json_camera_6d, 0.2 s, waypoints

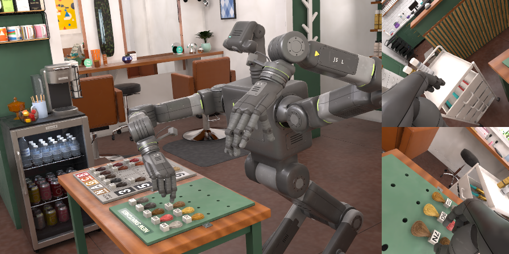R -72 210 1282, 8 96 25, 53 17 -83, 20, tips 15 22 125, 16 71 126, 6 43 74, -10 41 66, -21 39 60. L 133 34 929, 8 96 26, 84 -20 50, 96, tips 15 12 123, 21 -106 124, 4 -106 125, -13 -107 122, -28 -104 102. Base. Camera 1430, -8 -96 -26
{"right": {"position": [-0.072, 0.210, 1.282], "rotation": [0.847, -0.202, 0.492, 0.525, 0.175, -0.833], "gripper": 0.020, "thumb": [0.015, 0.022, 0.125], "index": [0.016, 0.071, 0.126], "middle": [0.006, 0.043, 0.074], "ring": [-0.010, 0.041, 0.066], "little": [-0.021, 0.039, 0.060]}, "left": {"position": [0.133, 0.034, 0.929], "rotation": [-0.532, -0.178, 0.828, 0.843, -0.205, 0.497], "gripper": 0.096, "thumb": [0.015, 0.012, 0.123], "index": [0.021, -0.106, 0.124], "middle": [0.004, -0.106, 0.125], "ring": [-0.013, -0.107, 0.122], "little": [-0.028, -0.104, 0.102]}, "base": [0.000, 0.000, 0.000]}

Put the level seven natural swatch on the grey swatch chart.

{"right": {"position": [-0.070, 0.221, 1.285], "rotation": [0.847, -0.202, 0.492, 0.526, 0.175, -0.832], "gripper": 0.019, "thumb": [0.015, 0.024, 0.125], "index": [0.015, 0.069, 0.126], "middle": [0.006, 0.043, 0.074], "ring": [-0.010, 0.041, 0.066], "little": [-0.021, 0.039, 0.059]}, "left": {"position": [0.133, 0.034, 0.929], "rotation": [-0.532, -0.176, 0.829, 0.843, -0.205, 0.497], "gripper": 0.096, "thumb": [0.015, 0.012, 0.123], "index": [0.021, -0.106, 0.124], "middle": [0.004, -0.106, 0.125], "ring": [-0.013, -0.107, 0.122], "little": [-0.028, -0.104, 0.102]}, "base": [0.000, 0.000, 0.000]}
